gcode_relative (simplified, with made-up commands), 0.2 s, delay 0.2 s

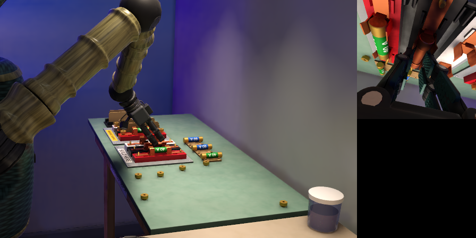R 687 240 67, 57 -8 -81, 12 99 -1, 20. Base. Camera -19 -1398 621, 42 87 -26, 90 -43 3

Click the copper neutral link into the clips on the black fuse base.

G91 G1 X0.0 Y0.0 Z-4.9 A0.0 B0.0 C0.0 S0.4
